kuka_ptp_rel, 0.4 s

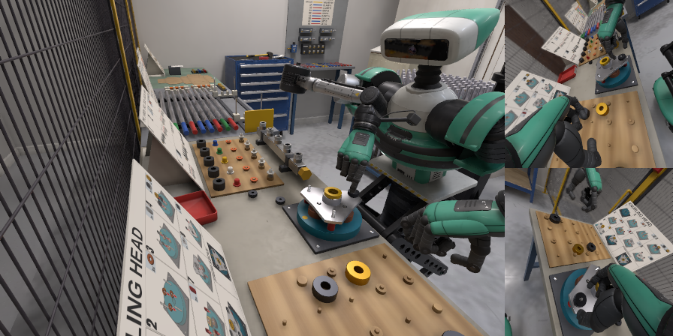R joints 112 19 -88 126 67 -75 71, 347 111 105, 0 0 -100, 76 65 0, 27, tips 15 18 124, 15 77 126, 6 43 74, -10 40 66, -21 39 59. L joints 59 101 -39 106 129 -74 -53, 415 389 143, 0 0 -100, -50 86 0, 23, tips 16 -20 106, 17 -73 107, 6 -44 74, -10 -40 67, -22 -39 60. Torso joints 192. Base. Camera 805 591 480, -29 -83 -48, -95 32 1

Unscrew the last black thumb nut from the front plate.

R: PTP_REL {A1 -1.82, A2 -0.36, A3 -2.35, A4 0.56, A5 -3.53, A6 0.85, A7 1.42}
R: GRIP(27.8)
L: PTP_REL {A1 0.02, A2 0.08, A3 -0.03, A4 0.06, A5 0.05, A6 0.03, A7 -0.02}
L: GRIP(23.5)
